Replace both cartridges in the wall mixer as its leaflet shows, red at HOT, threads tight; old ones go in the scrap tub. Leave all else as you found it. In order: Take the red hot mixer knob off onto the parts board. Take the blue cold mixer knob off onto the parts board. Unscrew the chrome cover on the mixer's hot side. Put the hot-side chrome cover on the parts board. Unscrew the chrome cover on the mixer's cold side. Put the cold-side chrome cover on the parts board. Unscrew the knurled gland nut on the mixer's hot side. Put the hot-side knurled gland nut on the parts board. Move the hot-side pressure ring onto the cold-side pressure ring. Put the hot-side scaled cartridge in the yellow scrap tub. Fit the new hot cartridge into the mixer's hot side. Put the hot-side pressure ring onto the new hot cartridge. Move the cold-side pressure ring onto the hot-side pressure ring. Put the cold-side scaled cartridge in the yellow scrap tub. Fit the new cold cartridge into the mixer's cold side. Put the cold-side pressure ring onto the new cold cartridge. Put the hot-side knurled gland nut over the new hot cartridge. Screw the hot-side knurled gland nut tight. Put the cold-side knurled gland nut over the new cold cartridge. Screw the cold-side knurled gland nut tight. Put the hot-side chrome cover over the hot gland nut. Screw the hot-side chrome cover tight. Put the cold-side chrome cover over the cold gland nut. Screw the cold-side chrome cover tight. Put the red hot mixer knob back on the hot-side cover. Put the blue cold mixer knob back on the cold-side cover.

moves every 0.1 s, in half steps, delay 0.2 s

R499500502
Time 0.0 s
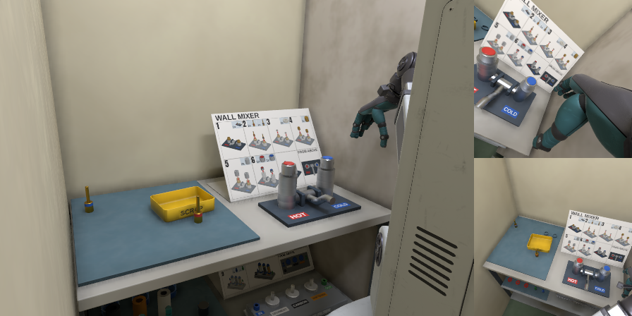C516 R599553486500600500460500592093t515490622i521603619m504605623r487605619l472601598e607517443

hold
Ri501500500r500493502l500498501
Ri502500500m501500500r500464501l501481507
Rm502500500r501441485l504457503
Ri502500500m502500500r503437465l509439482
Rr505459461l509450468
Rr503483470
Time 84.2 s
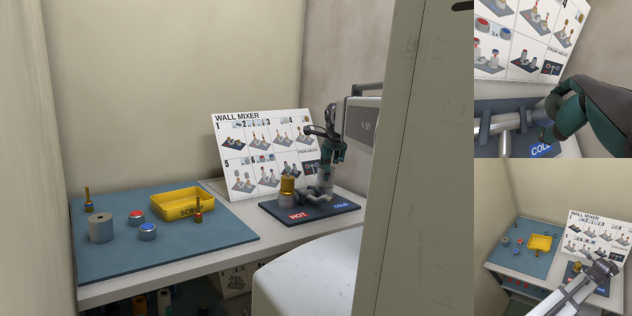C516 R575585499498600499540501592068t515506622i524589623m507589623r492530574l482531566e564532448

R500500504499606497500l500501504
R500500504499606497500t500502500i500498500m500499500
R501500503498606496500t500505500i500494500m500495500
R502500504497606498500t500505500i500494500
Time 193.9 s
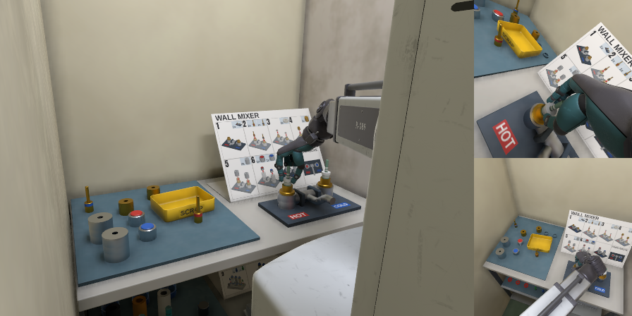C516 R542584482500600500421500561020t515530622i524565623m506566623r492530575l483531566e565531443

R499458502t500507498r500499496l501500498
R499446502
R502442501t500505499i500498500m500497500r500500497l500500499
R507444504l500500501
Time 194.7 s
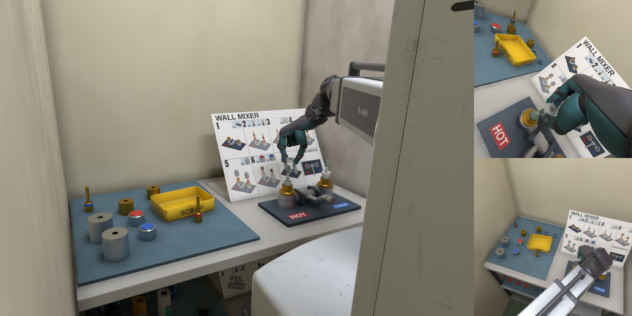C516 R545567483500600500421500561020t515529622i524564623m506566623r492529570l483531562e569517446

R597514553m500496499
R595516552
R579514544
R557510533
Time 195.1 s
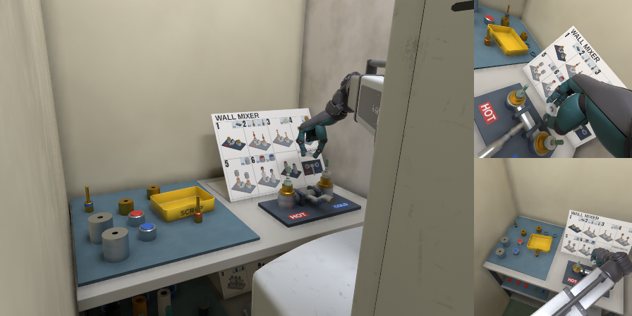C516 R564567493499600500421500561020t515530622i524564623m506566623r492529569l483531561e586518456

R532506520
R514502508
hold
hold
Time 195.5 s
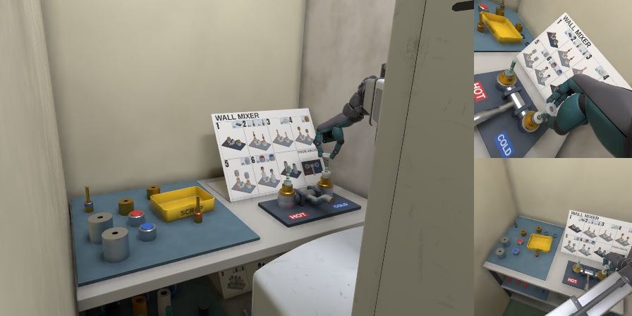C516 R575569499499600500421500561020t515530622i524564623m506566623r492529569l483531561e593519461

hold
R500512500
R500522500
R500530500
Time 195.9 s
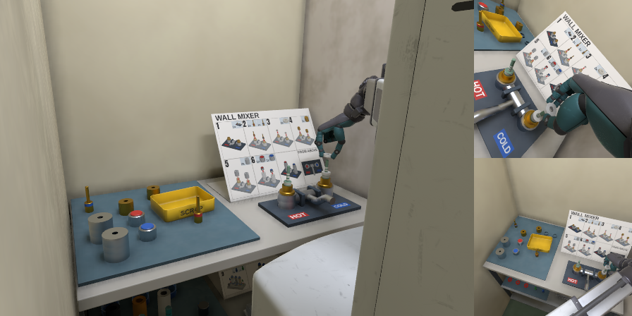C516 R575570499500600500421500561020t515530622i524564623m506566623r492529569l483531561e593520461

R500532500
R500532500
R499532502
R499526502
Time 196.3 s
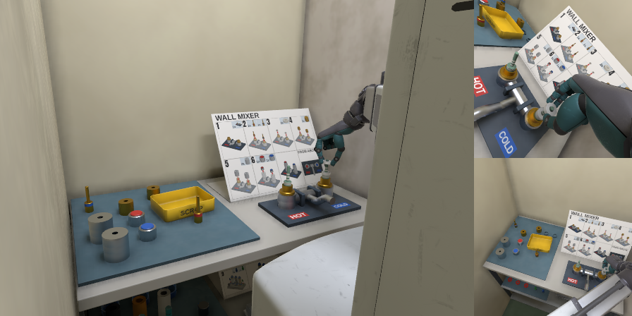C516 R575576499500600500421500561020t515530622i524564623m506566623r492529569l483531561e593524461

R499518502
R500514500
R500512500
R499508502
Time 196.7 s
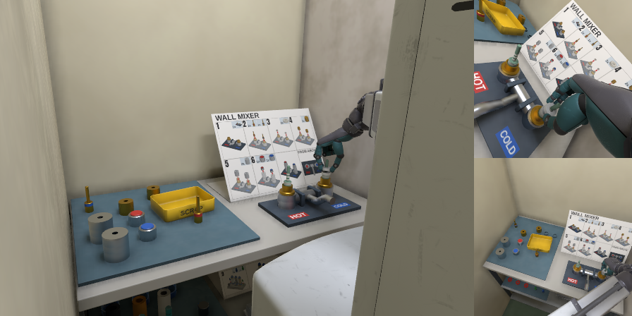C516 R575581499500600500421500561020t515530622i524564623m506566623r492529569l483531561e593529461

hold
hold
hold
Rt500504499i500499500m500498499
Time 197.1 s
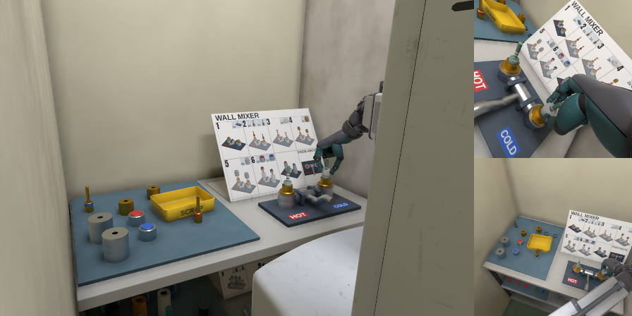C516 R575582499500600500421500561020t515530622i524564623m506566623r492529569l483531561e593530461

R500498500t500501500i500501500m500499500r500500501
Rt500499500m500501500r500500501
Rt500499500m500501500r500500499
R499500502t500499500i500501500m500501500r500500499
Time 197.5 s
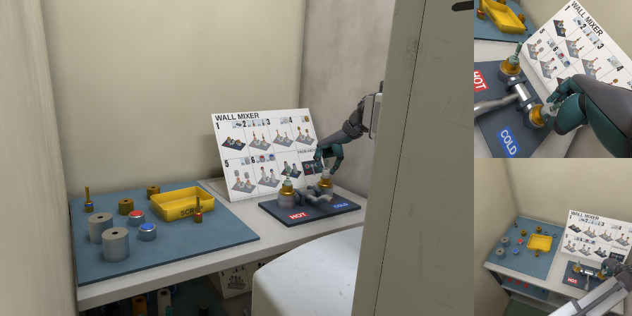C516 R575582499500600500421500561022t515529622i524565623m506567623r492529570l483531561e593530461

R499498502t500498500m500501500
R499484502t500495500i500505500m500505500
R499468502t500494500i500506500r499501503l500500502
R499448502t500496500r499502505
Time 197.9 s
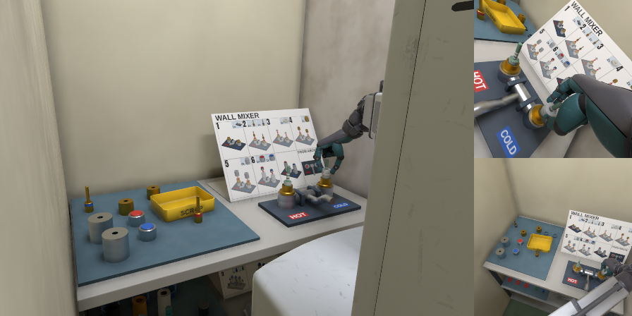C516 R575581499500600500421500561024t515527622i524566623m506568623r492529570l483531561e593530461

R497434501t500500499i500501501m500500499r499502506l499501508
R487438494t500502500i500499501m500499500r500501503
R473452486i500499500r500501503l499502506
R448472475m500499500r500500502l500501502
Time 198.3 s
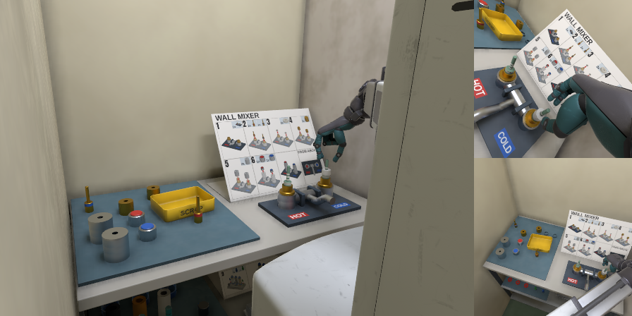C516 R574568498500600500421500561032t515524622i524571624m506571623r491531576l482531567e592518460

R424488463l500501502
R412502455
R411510454
R414514456
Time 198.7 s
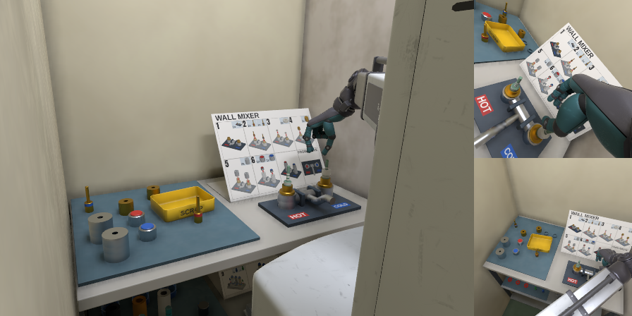C516 R563564492500600500421500561031t515525622i524571623m506571623r491531578l482532570e584515455

R421512460
R438510471
R460506480
R482502491
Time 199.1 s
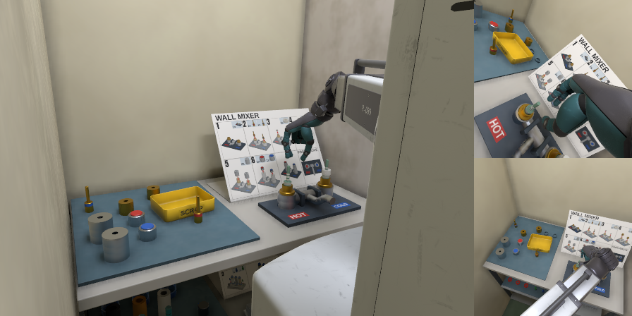C516 R546567483500600500421500561031t515525622i524571623m506570623r491531578l482532570e569517446

R494500499
hold
hold
R499512502
R499524502
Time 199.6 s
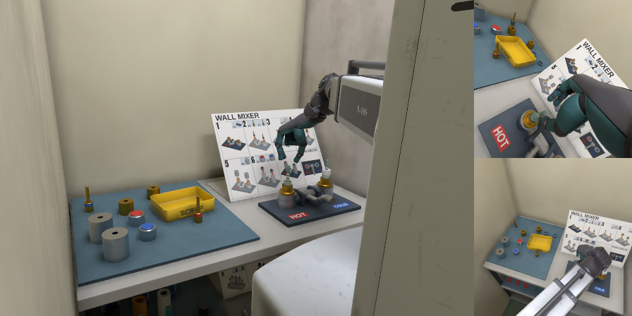C516 R542567482500600500421500561031t515525622i524571623m506570623r491531578l482532570e565518443

R499534502
R500542500
R500546500
R502546501t500502500i500498500m500498500
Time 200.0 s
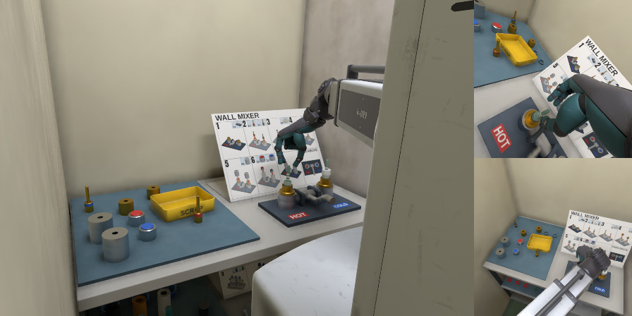C516 R542573482500600500421500561031t515525622i524571623m506570623r491531578l482532570e565523443

R501544503t500501500i499499500m500499500
R499540502t500506498i499497499m500497499r500500498l501500500
R499530502t500502500i500499500m500499500r500500499l500500501
R500522500t500502500
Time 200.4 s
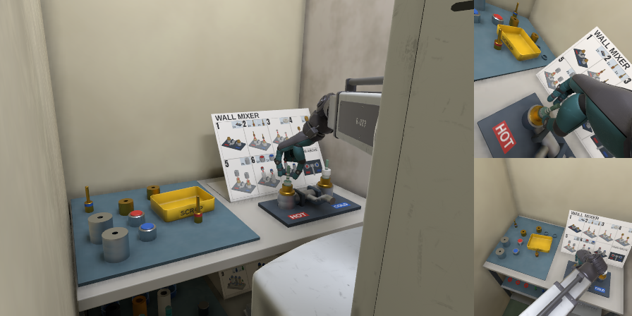C516 R542582482500600500421500561028t515526622i524569623m506569623r491531578l482532570e565531443

R500512500t500505499i500498500m500498500r500499498l500500499
Rt501511497i499494499m500495498r500499496l502499496
Rt500499500i500498500m500498500r499500500l501501501
Rt500501500r500500501l500501501
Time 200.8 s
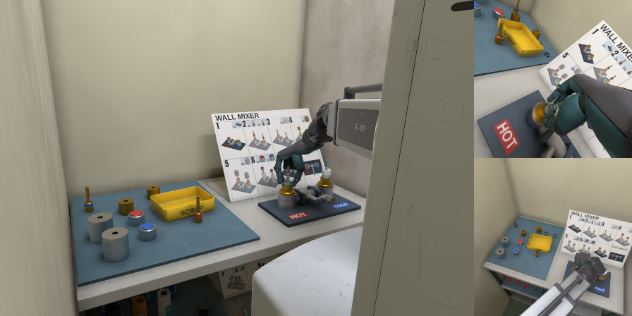C516 R542586481500600500421500561022t515530621i524567623m506567623r492531577l482532570e565533443

Rt500506499i500499500m500498500r500500498l500501500
Rt501512496i499496499m500495498r500499496l501499496
Rl502499496
Rt501511496i499495499m500493498r500499496l502500496
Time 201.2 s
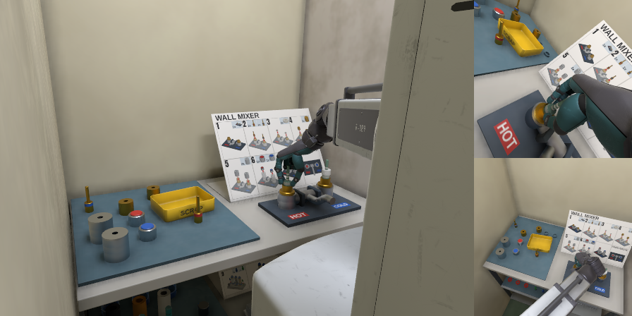C516 R542586481500600500421500561018t515532621i524565623m506566623r491531576l482532569e565533443

Rt501510497r500499496l502500496
R498490503r500499496l501500496
R499474502i500496499r500499496l501499496
R494458501500502500500r500499496l500499496
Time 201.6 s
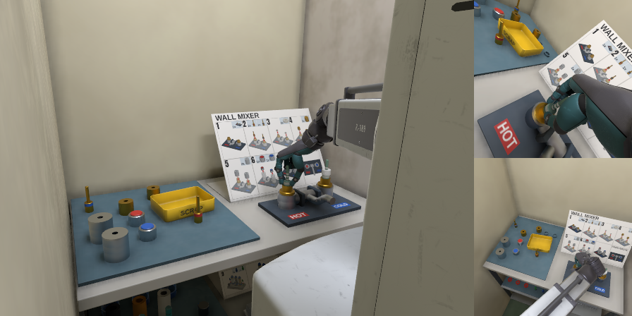C516 R542586481500600500421500561016t515533621i523564622m506565622r492530572l483531563e565533443

R487450499500504500500
R464456497500504500500t501511496r500499496l500500498
R433472491500504500500i499496499r500500496l500501498
R405490486500506500500
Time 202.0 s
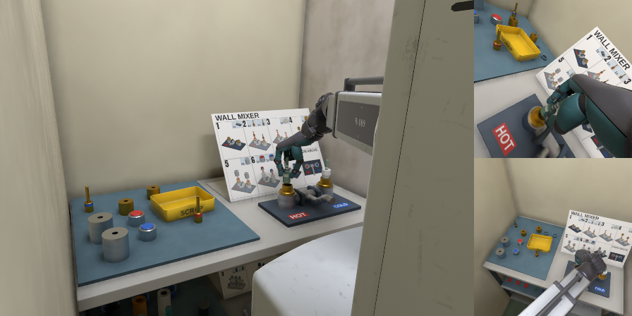C516 R541578481500600500422500562016t516533621i524564622m506565623r492529569l483530559e564527442

R393504483500506500500
R388512483499506502500r500500497
R388516483
R388516483500504500500
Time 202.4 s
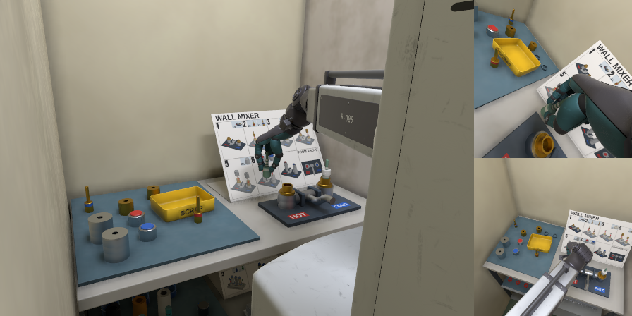C516 R520576478501600500425501566016t516533621i523564622m506565623r492529565l483531556e544525438

R388514483502506501500
R388514483501506503500
R388516483499506502500
R387516484
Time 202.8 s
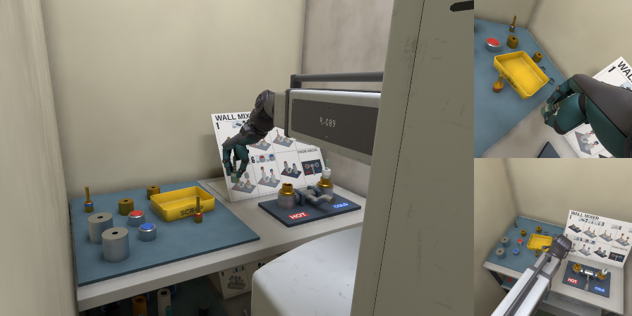C516 R496579475501600500427500569016t516533621i523564622m506565623r492528564l483531556e524527434

R387516484502504501500
R392514485502506501500
R396514482501506503500
R411512485499504502500
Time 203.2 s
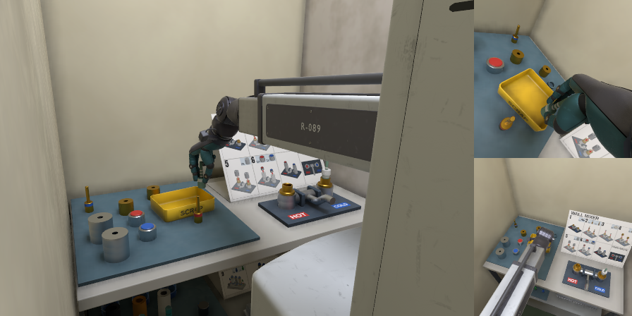C516 R475582472501600500429501571016t516533621i523564622m506565623r492528564l483531556e508529433

R435508491499504502500
R463504496
R487502499
hold
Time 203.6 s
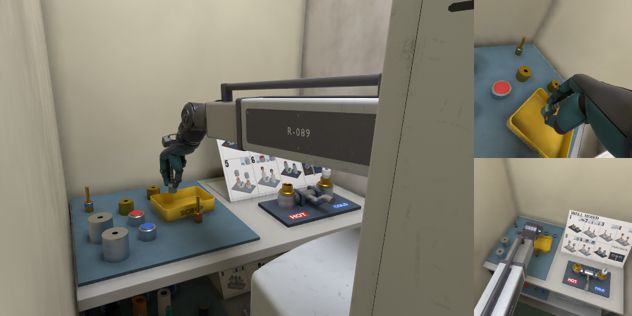C516 R457584469500600499432501573016t516533621i523564622m506565623r492528564l483531556e492532430

hold
Rt500510496m500493497
R501500503
hold
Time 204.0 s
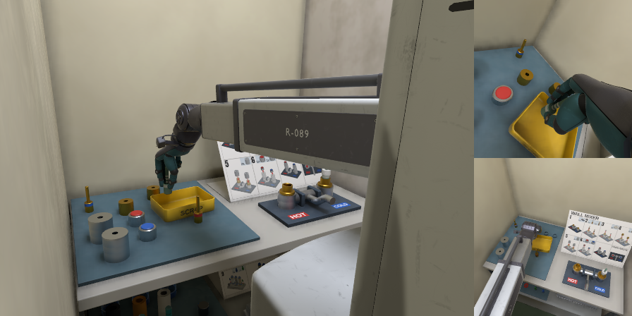C516 R455585468500600500432500574016t516533621i523564622m506565623r492528564l483531556e490532430

R502500504
hold
hold
hold
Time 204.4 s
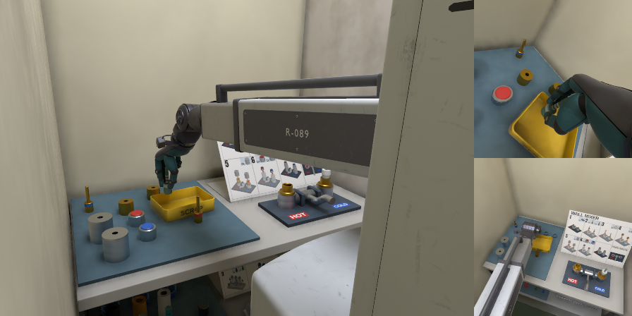C516 R455585469500600500432500574016t515533621i523564622m506565622r492528564l483531556e490532430

R502510501503500502500
R502522501507500504500
R502532501
R502536501
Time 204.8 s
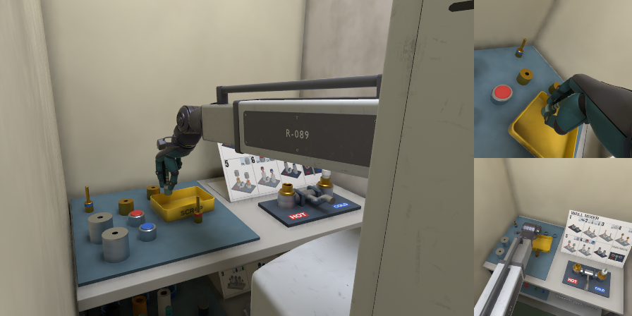C516 R455586469499600501432498574016t515533621i523564622m506565622r492528564l483531556e491533430

R502538501
R499534502
R499530502
R502522501
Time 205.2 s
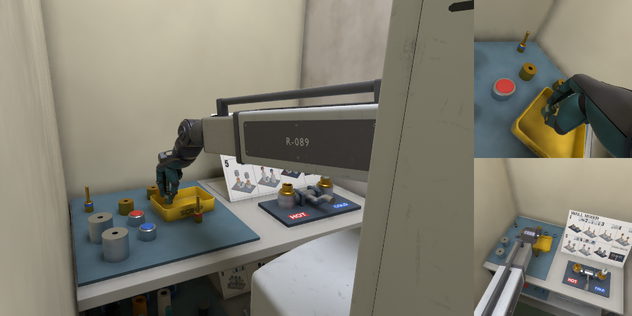C516 R455594469498600503432497574016t515533621i523564622m506565622r492528564l483531556e491540429

R502516501
R502514501
hold
hold
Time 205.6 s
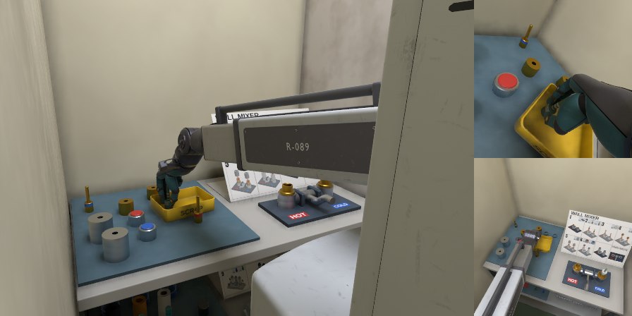C516 R455599469498600503432497574016t515533621i523564622m506565622r492528564l483531556e491544429

hold
Rt500508498i500497500m500495499
Rt500503500i500499500m500498500r500500499
Rt500499500i500501500m500501500r500500499
Rr499500500
R501500503t500499499m500501499r499500500
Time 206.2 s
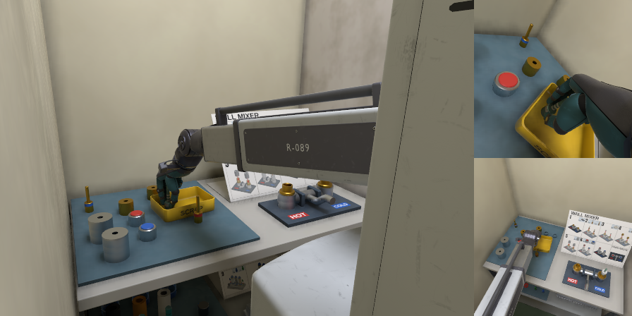C516 R455599468498600503432497574017t515532621i524564623m506565623r492528564l483531556e491545429

R501496503i500501500m500501500r500500499
R502482501t500497500i500503500m500503500r501500500l500500501
R502466501t500497500
R502454501499494502500t500496500r500500502l500500502
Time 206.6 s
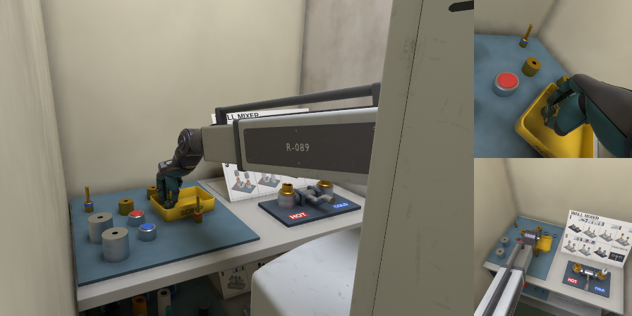C516 R455598469498600503432497574021t515530621i523566622m506567622r492528565l483531556e491544429

R502446501499488502500t500497501i500502500m500501500r499501506l500500505
R501444503500478500500t500497501m500501500l500500507
R502448504498468499500i500502500l500501510
R508456498498462499500r500502505l500500505
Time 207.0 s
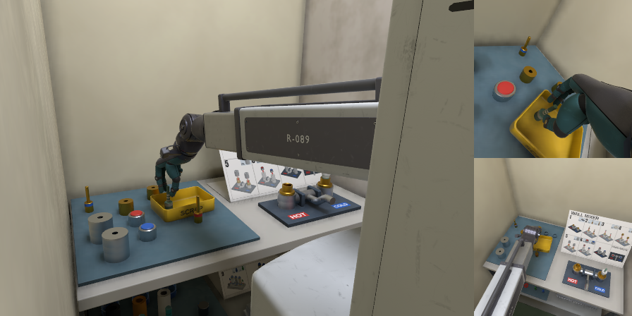C516 R455587468498600502426497567028t515526621i523568622m506570622r492529570l482531561e493535431

R517462492498460499500t500499500r500502505
R530476486498460499500r500501503l500501502
R538488481498462499500r500501503l500501502
R544498478498462499500l500501505
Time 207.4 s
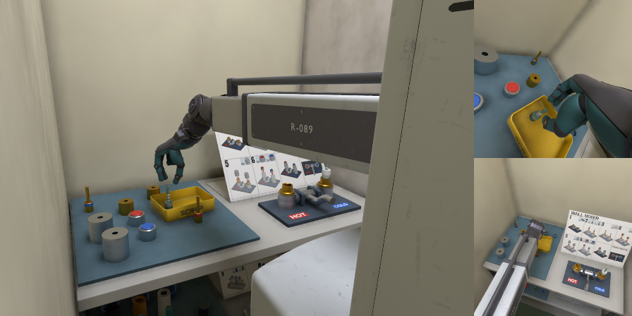C516 R458579467498600501410498544030t515525622i523570622m506570622r492531575l482531566e498528436

R545504476498462499500r500500502
R545508476498462499500
R544510475498462499500
R544510475498462499500
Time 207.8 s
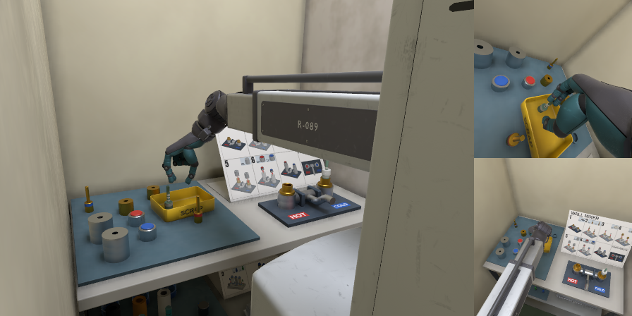C516 R467579461499600501402498518030t515525622i523570622m506570622r492531578l482532570e506528437

R543510477499462497500
R540510480498468496500
R531508484497474498500
R519506493498486499500
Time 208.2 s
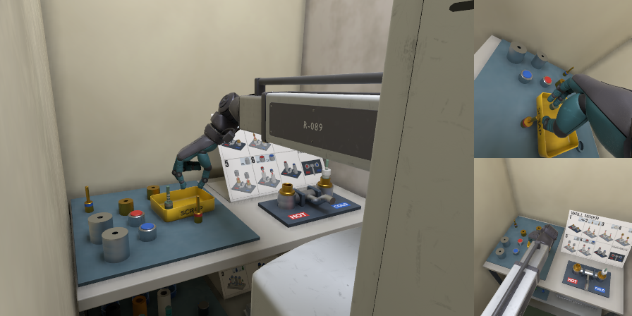C516 R475581456499600501400499492030t515525622i523570622m506570622r492531579l482532570e513529439

hold
hold
R502500501
hold
hold
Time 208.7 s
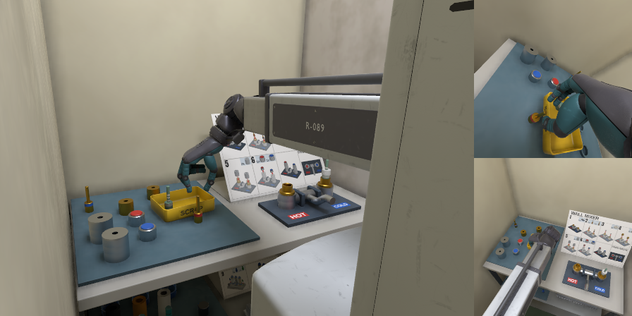C516 R478582455500600500401500486030t515525622i523570622m506570622r492531579l482532570e514529440

hold
R500500500
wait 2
R502500501
hold
R501506503
R501518506
R501530506
R501538503
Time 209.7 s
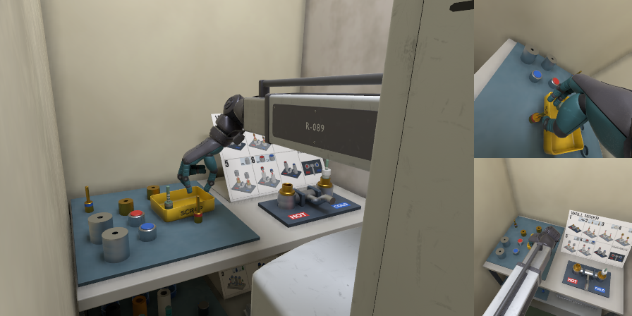C516 R478583455500600500401500486030t515525622i523570622m506570622r492531579l482532570e514531440

R499542502
R499544502
R502544501t500503500m500498500
R502540501t500504500i500498500m500496500
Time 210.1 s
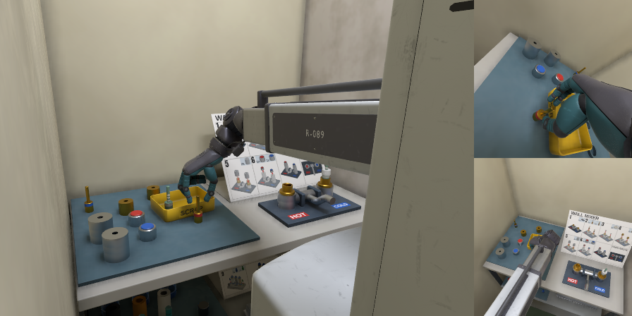C516 R478591455500600500401500486030t515525622i523570622m506570622r492531579l482532570e514536440

R502534501
R501524503
R502516501
Ri500499500
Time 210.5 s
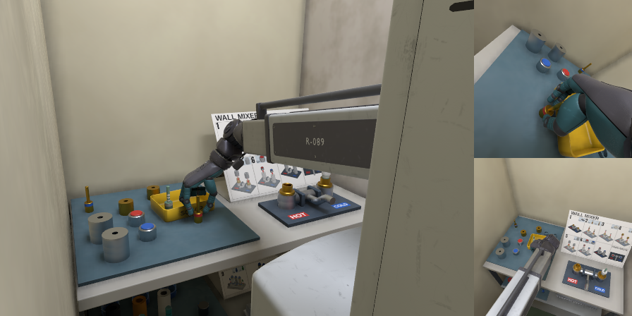C516 R478599455500600500401500486024t515529622i523568622m506566622r492531579l482532570e514544440

hold
Rt500502500m500498500
Rt500504500i500499500m500496500
hold
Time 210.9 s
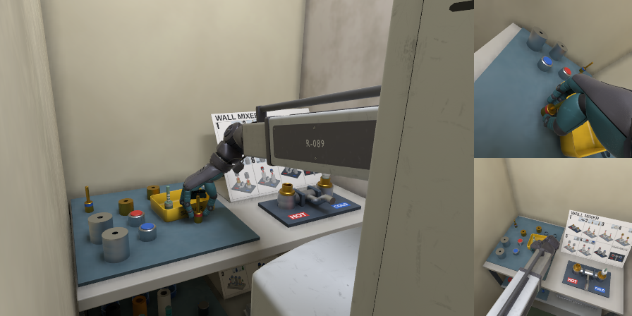C516 R478600455500600500401500486023t515529622i523567622m506566622r492531579l482532570e514545440

Rt500499500m500501500
Ri500499501
hold
Ri500497500
Ri500494499
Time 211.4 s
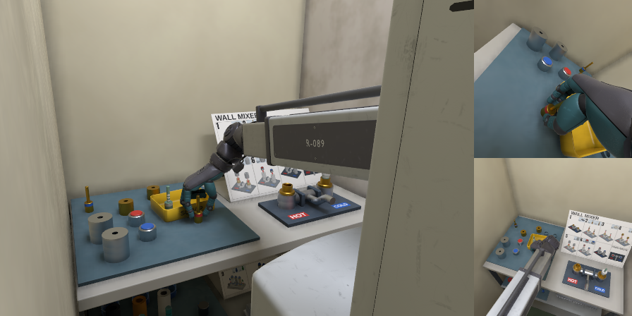C516 R478600455500600500401500486022t515529622i523566623m506566623r492531579l482532570e514545440

Ri500493499
Ri500496499
Rt500502500i500501500
Rt501507498i500501500m500497499r500499497l500500499
